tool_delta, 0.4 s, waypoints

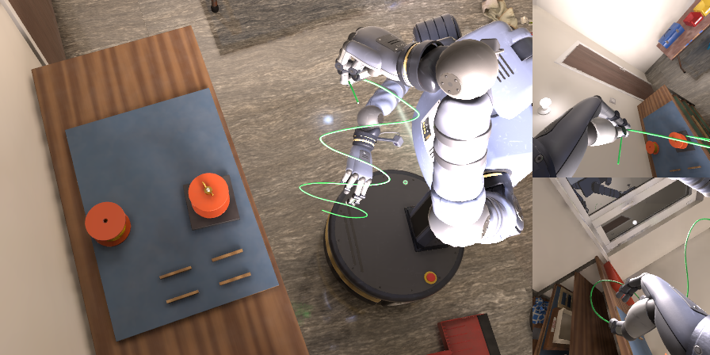R 250 1467 521, -39 73 -56, 7 -58 -81, 39, tips 15 20 124, 24 74 126, 6 74 125, -10 40 66, -21 39 59. L 141 757 467, -38 93 -3, 49 18 -85, 0, tips 16 -44 125, 24 -51 126, 7 -48 126, -10 -43 56, -22 -42 51. Base. Camera 2355, 1 93 36, 100 -1 0

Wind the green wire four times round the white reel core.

R498496518500500500490t500506500i500495500m500495500r500500500l500500500 L499501500t502475490i496514495m498512493r500500500l501501500 B500500500
